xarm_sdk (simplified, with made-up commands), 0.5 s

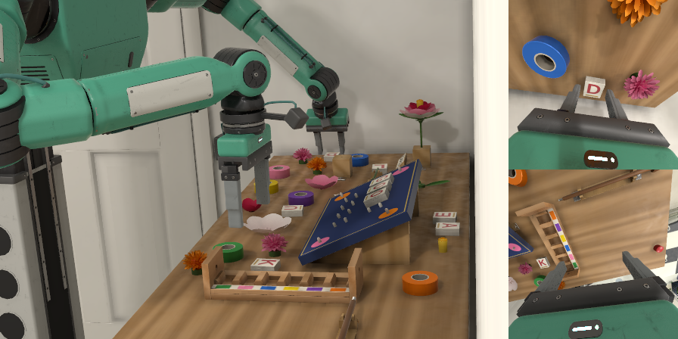R 516 -286 197, -1 -1 -100, 0 -100 1, 110. L 360 753 32, -3 37 -93, -100 -8 0, 49. Base. Camera 972 -1443 578, -35 90 -25, 94 34 -8
right.set_servo_cartesian([515.6, -286.4, 197.2, 179.5, 0.4, 0.0])
right.set_gripper_position(850)
left.set_servo_cartesian([359.7, 752.8, 32.2, 179.8, 21.8, -85.5])
left.set_gripper_position(381)
base.move(0.0, 0.0, 0.0)

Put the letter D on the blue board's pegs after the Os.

right.set_servo_cartesian([515.6, -286.5, 197.2, 179.6, 0.4, 0.0])
left.set_servo_cartesian([358.2, 757.8, 17.8, 179.5, 21.7, -86.1])
left.set_gripper_position(43)
base.move(0.1, 0.0, 0.0)
